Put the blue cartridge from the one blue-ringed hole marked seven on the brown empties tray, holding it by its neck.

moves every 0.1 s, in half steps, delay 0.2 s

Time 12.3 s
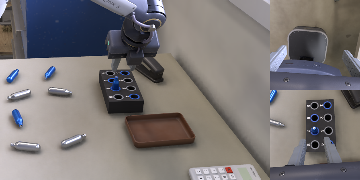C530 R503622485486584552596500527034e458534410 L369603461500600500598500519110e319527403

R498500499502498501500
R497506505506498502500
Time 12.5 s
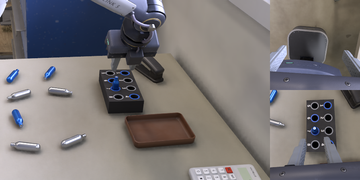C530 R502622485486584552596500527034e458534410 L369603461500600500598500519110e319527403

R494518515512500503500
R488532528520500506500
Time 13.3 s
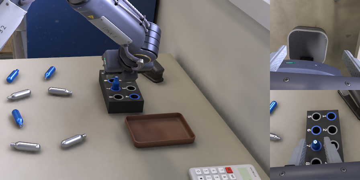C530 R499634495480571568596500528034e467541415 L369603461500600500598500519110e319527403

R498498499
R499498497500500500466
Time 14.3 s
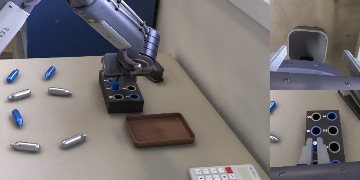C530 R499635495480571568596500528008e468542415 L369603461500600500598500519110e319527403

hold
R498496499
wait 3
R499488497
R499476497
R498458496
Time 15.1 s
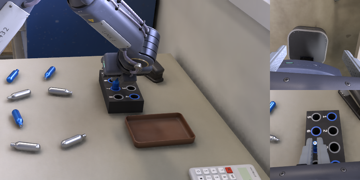C530 R499635495480571568596500528008e467541415 L369603461500600500598500519110e319527403

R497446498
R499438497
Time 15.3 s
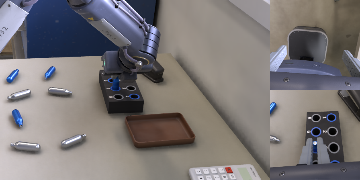C530 R499630495480570568596500528009e466540414 L369603461500600500598500519110e319527403

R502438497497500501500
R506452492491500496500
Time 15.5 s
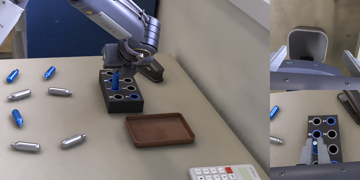C530 R499626495480570568596500528009e463538412 L368603461500600500598500519110e319527403

R509472487483498493500
R516494480474498492500
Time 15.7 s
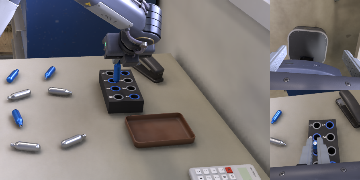C530 R500619495481573566596500528008e461536411 L369603461500600500598500519110e319527403

R521510476466498489500
R524516472463498487500
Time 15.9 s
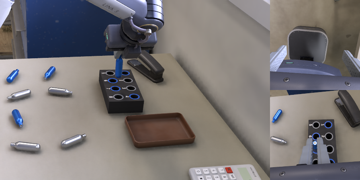C530 R501618493482577561596500529008e460535412 L368603461500600500598500519110e319527403

R525516471463498487500
R526516469463498487500
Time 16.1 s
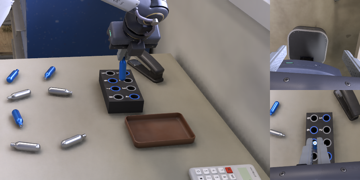C530 R504620491485585551596500529008e460536414 L369603461500600500598500519110e319527403

R525516471463498487500
R525514471463498487500
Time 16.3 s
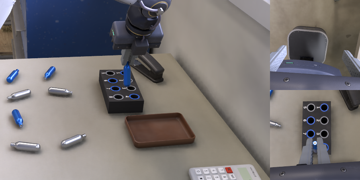C530 R506621488488591539595499530008e460537417 L369603461500600500598500519110e319527403

R523514470463498487500
R524514468463498487500
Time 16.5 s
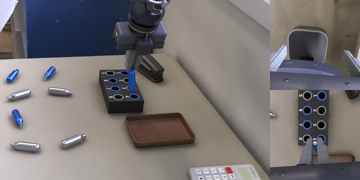C530 R509623485493596526595499531008e460539420 L369603461500600500598500519110e319527403

R525514471463498487500
R526518469460498487500
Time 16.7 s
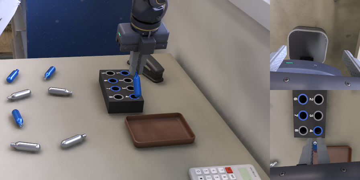C530 R512625482497599513595499532008e461541424 L369603461500600500598500519110e319527403

R525520471463498487500
R525522471463498487500
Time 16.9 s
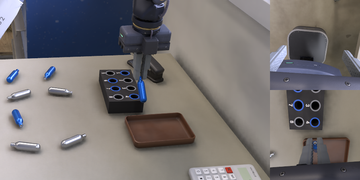C530 R515627479502600499595499533008e461544429 L369603461500600500598500519110e319527403

R525522471463498487500
R524526468463498487500
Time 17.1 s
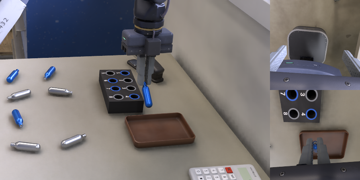C530 R518630476508598482594499534008e461547433 L369603461500600500598500519110e319527403

R525524471463498487500
R524520472465498488500
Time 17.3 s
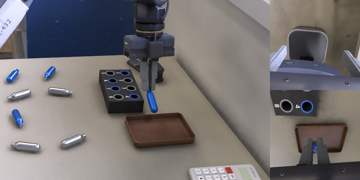C530 R521632473511595471594499534008e462551439 L369603461500600500598500519110e319527403

R522520474466498489500
R516514480475498490500
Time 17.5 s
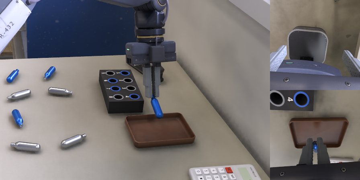C530 R524635470517588456594500535008e462556443 L369603461500600500598500519110e319527402

R510508485483498493500
R504502491
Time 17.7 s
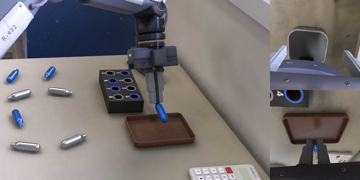C530 R526637468519584449593500536008e462560447 L369603461500600500598500519110e319527402

hold
hold
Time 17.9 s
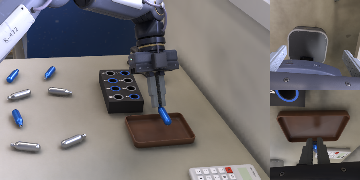C530 R527638467521581445593500536008e462561448 L369603461500600500598500519110e319527402

hold
R498506499
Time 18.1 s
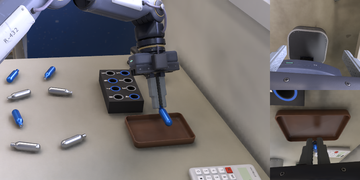C530 R527638467521581445593500536008e462561448 L369603461500600500598500519110e319527402

R497518501
R497532501500502500500
R497538501
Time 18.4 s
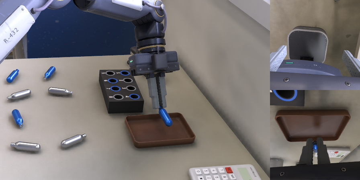C530 R527639467521581445593500536008e462562448 L368603461500600500598500519110e319527403

R500534500
R497524501
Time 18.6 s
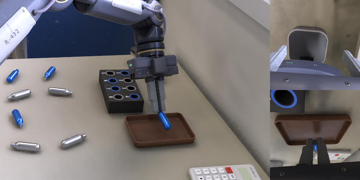C530 R527644467521581445594500535008e463564450 L369603461500600500598500519110e319527403

R498512499
R498506499
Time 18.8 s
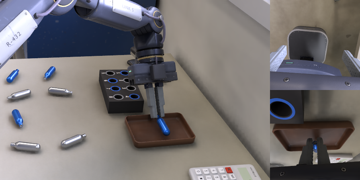C530 R527647468521581445594500535008e463566450 L369603461500600500598500519110e319527403

hold
hold
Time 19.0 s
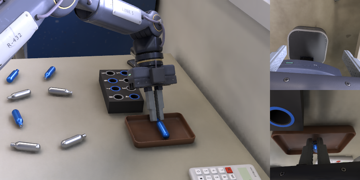C530 R527648468521581445594500535008e464566451 L369603461500600500598500519110e319527402

hold
R498498499500500500521
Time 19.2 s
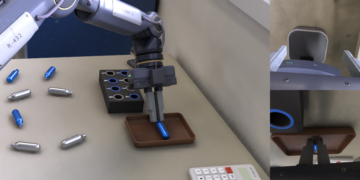C530 R527648468521581445594500535008e464567451 L369603461500600500598500519110e319527402

hold
hold
hold
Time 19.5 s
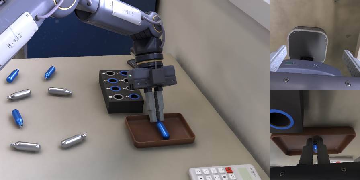C530 R527648468521581444594500535008e464567451 L369603461500600500598500519110e319527403

hold
hold
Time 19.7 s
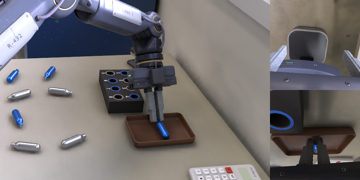C530 R527648468521581444594500535015e464567451 L369603461500600500598500519110e319527403

hold
hold
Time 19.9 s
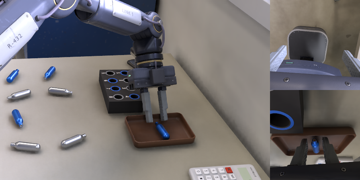C530 R527648468521581445594500535029e464567451 L369603461500600500598500519110e319527403

R498492499
R497486501
R494472505
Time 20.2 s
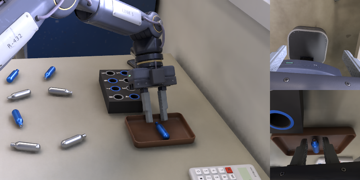C530 R527648468521581445594500535029e464567451 L369603461500600500598500519110e319527402

R492456512
R491438520
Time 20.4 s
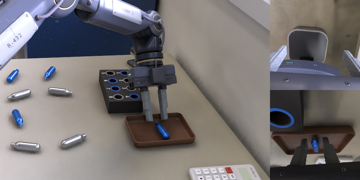C530 R526646468521581445594500535029e463566450 L369603461500600500598500519110e319527402

R489422527
R486412532
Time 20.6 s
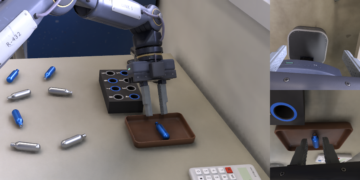C530 R526641470521581445593500535029e462564450 L369603461500600500598500519110e319527402

R483410532
R486424527
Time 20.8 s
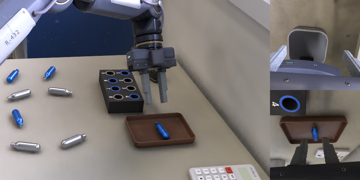C530 R525633473521581445594500535029e461563450 L369603461500600500598500519110e319527402

R490444518
R493468510500500500500
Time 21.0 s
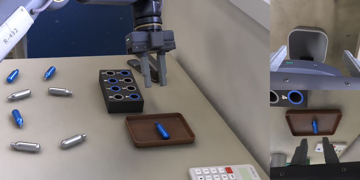C530 R523622478521581445593500536029e460563451 L368603461500600500598500519110e319527402

R496484502
hold
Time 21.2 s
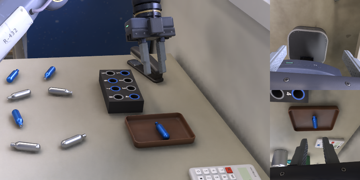C530 R522619479521581445594500535029e460563451 L369603461500600500598500519110e319527402

hold
hold
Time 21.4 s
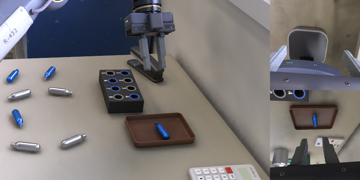C530 R522618479521581445593500536029e460563451 L369603461500600500598500519110e319527402

R498498499
hold
hold
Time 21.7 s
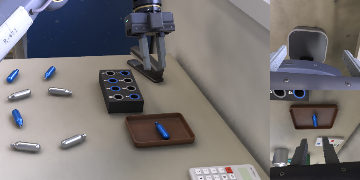C530 R522618479521581445593500536029e460563451 L369603461500600500598500519110e319527402

hold
hold
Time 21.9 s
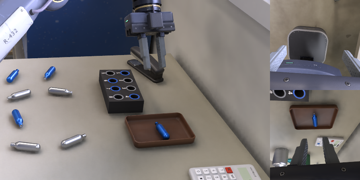C530 R522618479521581445593500536029e460564451 L369603461500600500598500519110e319527402

hold
hold
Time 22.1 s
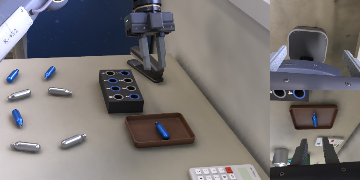C530 R522618479521581445593500536029e460564451 L369603461500600500598500519110e319527402

hold
hold
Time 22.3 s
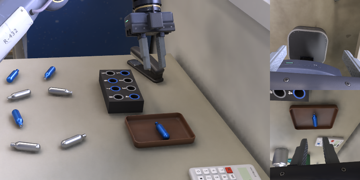C530 R522618479521581445593500536029e460564451 L369603461500600500598500519110e319527402

hold
hold
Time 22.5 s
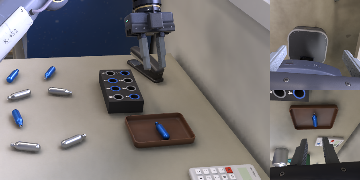C530 R522618479521581445593500536029e460564451 L369603461500600500598500519110e319527402

done
